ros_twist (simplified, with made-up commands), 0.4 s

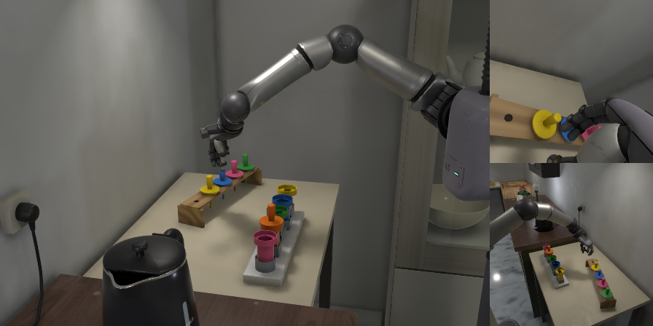R 597 -335 162, -1 0 -100, 32 -95 0, 28, tips 13 19 104, 20 60 106, 5 59 105, -8 34 55. Base. Camera 651 1008 658, -8 -94 -34, -100 10 -2

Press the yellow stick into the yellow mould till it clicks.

twist: {linear: {x: 0.039, y: -0.092, z: -0.051}, angular: {x: 0.01, y: 0.00, z: -0.02}}
gripper: {position: 0.028}
thumb: {thumb_x: 0.000, thumb_y: 0.000, thumb_z: 0.000}
index: {index_x: 0.000, index_y: 0.000, index_z: 0.000}
middle: {middle_x: 0.000, middle_y: 0.000, middle_z: 0.000}
ring: {ring_x: 0.000, ring_y: 0.000, ring_z: 0.000}
cmd_vel: {linear: {x: 0.000, y: 0.000}, angular: {z: 0.000}}
